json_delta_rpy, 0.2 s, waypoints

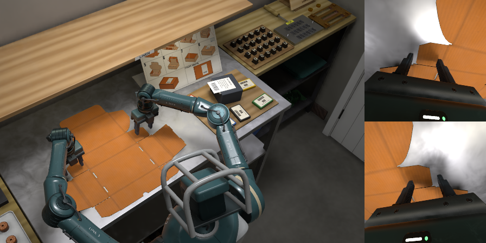R 585 -172 28, 0 8 -100, 0 -100 -8, 60. L 585 169 28, 0 -8 -100, 0 -100 8, 60. Base. Camera -332 475 1377, 48 -45 -75, -63 -77 7

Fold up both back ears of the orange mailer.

{"right": {"position": {"x": -0.1, "y": 4.0, "z": -15.1}, "rotation": {"roll": -0.1, "pitch": -0.1, "yaw": -0.1}}, "left": {"position": {"x": -0.2, "y": -3.6, "z": -14.4}, "rotation": {"roll": 0.5, "pitch": -0.4, "yaw": 0.1}}}
